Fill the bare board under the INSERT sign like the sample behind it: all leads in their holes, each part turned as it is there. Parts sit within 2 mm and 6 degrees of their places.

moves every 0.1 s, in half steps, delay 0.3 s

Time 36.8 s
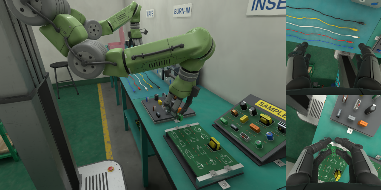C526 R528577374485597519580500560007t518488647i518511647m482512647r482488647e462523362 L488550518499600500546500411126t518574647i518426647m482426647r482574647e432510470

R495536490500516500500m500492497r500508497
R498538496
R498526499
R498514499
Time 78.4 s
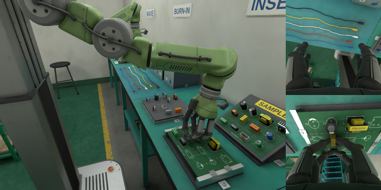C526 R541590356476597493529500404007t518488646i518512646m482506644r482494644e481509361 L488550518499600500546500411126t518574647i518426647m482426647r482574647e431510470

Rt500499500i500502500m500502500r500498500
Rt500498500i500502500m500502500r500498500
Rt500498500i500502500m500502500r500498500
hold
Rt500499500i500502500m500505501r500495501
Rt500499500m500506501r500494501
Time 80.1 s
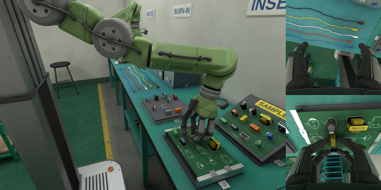C526 R541589356477597493529500404017t518484646i518517646m482517647r482483646e481509361 L488550518499600500546500411126t518574647i518426647m482426647r482574647e431510470

R500470542502524492500
R500484570502540489500
R502494597500556484500
R499502614498564480500
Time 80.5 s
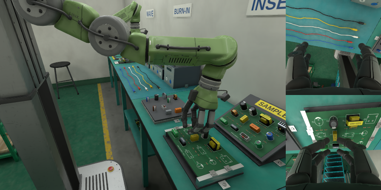C526 R541582360479598496521500402017t518484646i518517646m482517647r482483646e478508362 L487550518499600500546500411126t518574647i518426647m482426647r482574647e431510470

R499502621497568477500
R499502621496568479500
R501502622494568480500
R503502623491568480500
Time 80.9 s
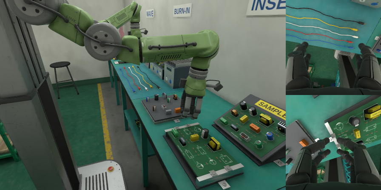C526 R542581384493600501476499403018t518483646i518517646m482517647r482484646e471513367 L488550518499600500546500411126t518574647i518426647m482426647r482574647e431510470

R503502623488568481500
R503504623487568483500
R503504623485568486500
R503506607486562489500
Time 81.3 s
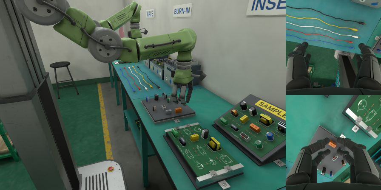C526 R542582407505600495436499423018t518483646i518517646m482517647r482484646e470515374 L487550518499600500546500411126t518574647i518426647m482426647r482574647e431510470

R502512585489548491500
R500514554493532496500
R498508522498516499500
R498502503
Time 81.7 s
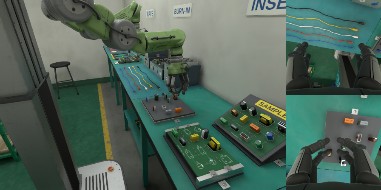C526 R543584433508597478407500464018t518483646i518517646m482517647r482484646e482508396 L488550518499600500546500411126t518574647i518426647m482426647r482574647e431510470

R498500496
hold
hold
hold
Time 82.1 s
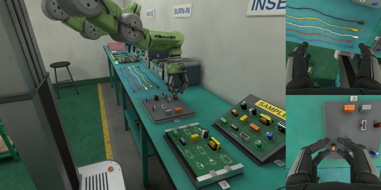C526 R543586437507597477404500470018t518483646i518517646m482517647r482484646e484506400 L487550518500600500546500411126t518574647i518426647m482426647r482574647e431510470

R499502497
R499504497
R498510496
R499514495
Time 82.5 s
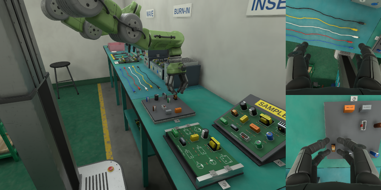C526 R543586437507597477405500470018t518483646i518517646m482517647r482484646e484506400 L487550518499600500546500411126t518574647i518426647m482426647r482574647e431510470

R499518495
R499518497
R500512500
R498506499
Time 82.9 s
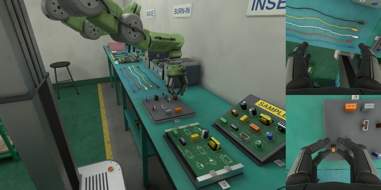C526 R543589436507597477405499470018t518483646i518517646m482517647r482484646e485506400 L487550518500600500546500411126t518574647i518426647m482426647r482574647e431510470

hold
hold
hold
hold
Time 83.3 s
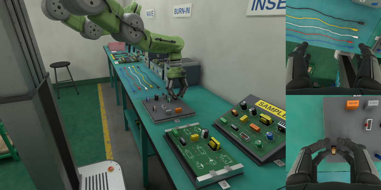C526 R543591437507597477405500470018t518483646i518517646m482517647r482484646e486506401 L488550518499600500546500411126t518574647i518426647m482426647r482574647e431510470

hold
R499498495
hold
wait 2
Rt500505500i500496500m500494500r500504500
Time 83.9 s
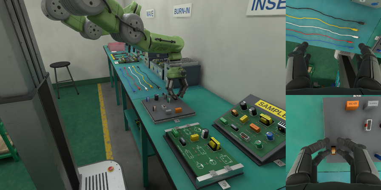C526 R543591436507597477405500470018t518483646i518517646m482517647r482484646e485506400 L487550518499600500546500411126t518574647i518426647m482426647r482574647e431510470

hold
Ri500496500r500504500
Rt500503499i500495499m500495498r500505499
Rt500507497i500489496m500488495r500511496
Rt500510495i500485493m500483492r500516493
Rt500498501i500502501m500500501r500501500
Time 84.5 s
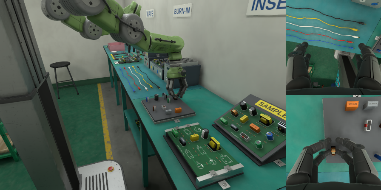C526 R543591436507597477405500470009t518488646i518513646m482512647r482487647e485506400 L487550518499600500546500411126t518574647i518426647m482426647r482574647e431510470

Rm500501500
Rt500496502
Rr500502500
Ri500501501m500498500
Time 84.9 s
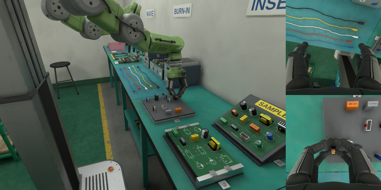C526 R543591436507597477405500470000t518491645i518507645m482512647r482487647e485506400 L487550518499600500546500411126t518574647i518426647m482426647r482574647e431510470

R499496497r500503500
R499490497
R499476497m500497499
R498456499r500503499
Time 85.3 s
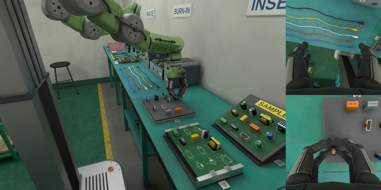C526 R543591436507597477405500470006t518489646i518511646m482513647r482488647e485506400 L487550518499600500546500411126t518574647i518426647m482426647r482574647e431510470

R497446489m500496498
R496450472
R496462444r500503498
R496478414
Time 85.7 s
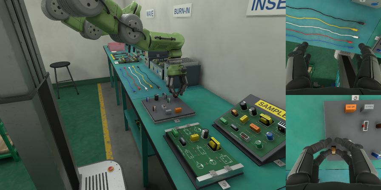C526 R543585436507597477405500470006t518489646i518511647m482513647r482488648e483507398 L488550518499600500546500411126t518574647i518426647m482426647r482574647e431510470

R496490390m500496498r500504498
R495496380
R494496378
R494496378m500496499e462508442
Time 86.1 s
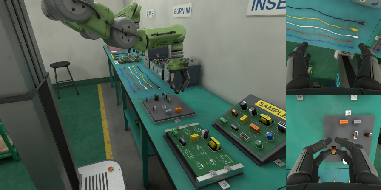C526 R543578422507597478405500470006t518489646i518511647m482512647r482488647e477511386 L487550518499600500546500411126t518574647i518426647m482426647r482574647e431510470

R496496379m500495499
R494496378
R494496382r500505498
R496498383
